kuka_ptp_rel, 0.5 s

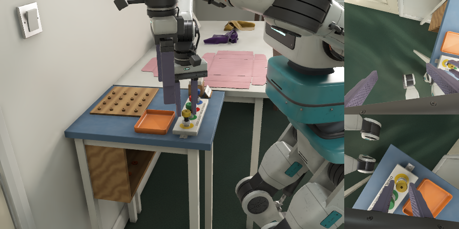R joints 111 23 -117 109 -76 67 164, 399 -75 69, 0 0 -100, 100 8 0, 38. L joints 118 33 -98 87 -67 98 -126, 481 166 258, 0 0 -100, 0 -100 0, 128. Torso joints 280. Base. Camera 544 917 561, -9 -89 -45, -99 12 -4

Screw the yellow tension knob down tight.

R: PTP_REL {A1 -1.84, A2 0.81, A3 2.16, A4 0.06, A5 -1.57, A6 1.92, A7 -34.18}
R: GRIP(35.3)
